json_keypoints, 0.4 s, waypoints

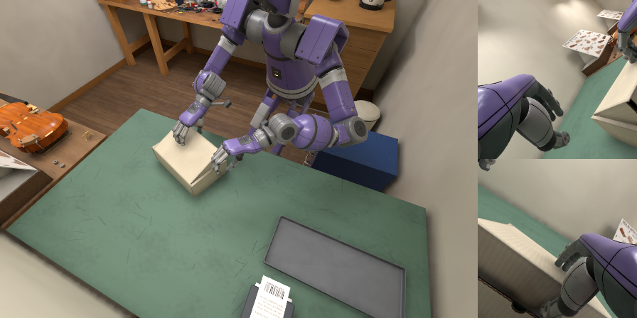R 562 -28 113, 31 -2 -95, 95 1 31, 64, tips 15 8 125, 21 86 125, 4 87 125, -13 87 121. L 605 193 175, 56 -12 -82, -67 51 -54, 26, tips 15 -26 124, 21 -67 125, 4 -68 125, -12 -68 121. Base. Camera 870 491 747, -45 -39 -80, -66 75 0
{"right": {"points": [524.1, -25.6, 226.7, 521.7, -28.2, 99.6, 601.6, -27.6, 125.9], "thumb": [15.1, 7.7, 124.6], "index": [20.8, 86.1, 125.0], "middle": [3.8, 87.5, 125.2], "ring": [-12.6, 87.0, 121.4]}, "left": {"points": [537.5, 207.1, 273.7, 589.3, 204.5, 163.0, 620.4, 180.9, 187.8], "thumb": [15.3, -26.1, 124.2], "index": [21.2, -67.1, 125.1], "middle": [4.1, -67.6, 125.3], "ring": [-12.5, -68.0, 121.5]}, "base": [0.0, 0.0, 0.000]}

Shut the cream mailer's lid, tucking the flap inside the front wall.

{"right": {"points": [553.3, -28.7, 225.7, 521.8, -28.6, 104.6, 592.8, -27.8, 107.0], "thumb": [14.1, 10.4, 123.6], "index": [20.9, 83.7, 125.2], "middle": [3.7, 86.5, 125.4], "ring": [-12.6, 87.2, 121.4]}, "left": {"points": [558.3, 284.7, 257.2, 609.7, 288.1, 146.4, 645.6, 274.7, 172.3], "thumb": [15.3, -25.7, 124.5], "index": [21.2, -67.0, 125.3], "middle": [4.1, -67.2, 125.5], "ring": [-12.5, -67.5, 121.5]}, "base": [0.1, 0.0, 0.000]}
